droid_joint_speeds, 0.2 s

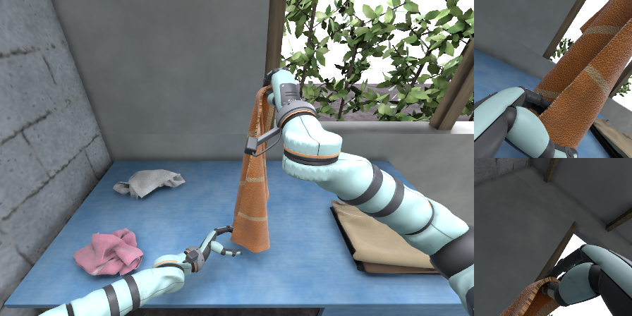R joints 63 36 -39 115 5 -78 92, 575 -64 1345, 93 18 -33, 34 -3 94, 0, tips 14 37 103, 17 46 105, 1 45 105. L joints 36 31 -59 78 39 10 86, 512 -1 925, 5 -98 -18, -100 -5 1, 54, tips 13 -6 105, 18 -73 106, 3 -73 105. Torso joints 339. Base. Head 0 32. Camera 105 0 1489, 83 0 -56, 0 -100 0

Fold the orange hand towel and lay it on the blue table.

[0.00, 0.00, 0.00, 0.00, 0.00, 0.00, 0.00, 1.00, 0.000, 0.000, 0.000, 0.000, 0.000, 0.000, 0.000, 0.000, 0.000, 0.02, -0.17, 0.02, -0.13, -0.02, -0.02, -0.05, 0.34, 0.000, -0.007, 0.000, 0.000, 0.000, 0.000, 0.000, 0.000, 0.000, 0.000, 0.000, 0.000, 0.00, 0.00, 0.00]
